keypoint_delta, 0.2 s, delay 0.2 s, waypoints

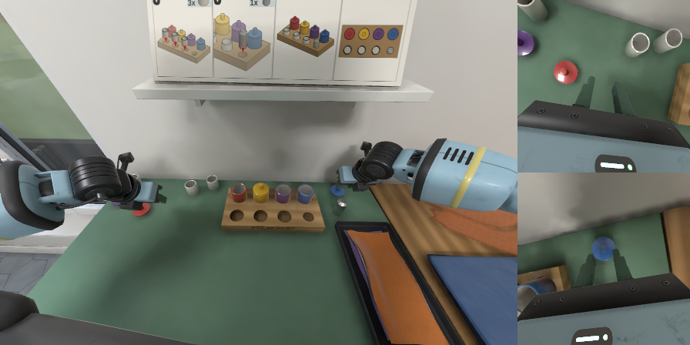R 304 443 427, 2 89 46, 100 -1 -3, 32. L -321 424 345, 1 88 47, 100 0 -3, 33. Base. Head 8 42. Camera 507, 0 67 74, 100 0 0

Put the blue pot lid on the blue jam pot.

R500515510500500500500500500 L440510500500500500500500500 B500500500 E500500
